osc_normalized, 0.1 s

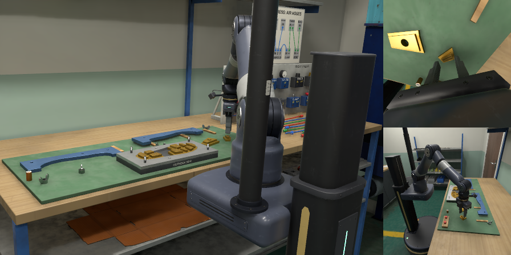R 514 -338 60, 0 0 -100, 65 -76 0, 38. Base. Camera -616 796 457, 75 -62 -24, -63 -78 4

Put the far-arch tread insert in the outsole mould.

[0.000, -0.001, -0.047, 0.000, 0.000, 0.000, 0.31, 0.000, 0.000, 0.000]
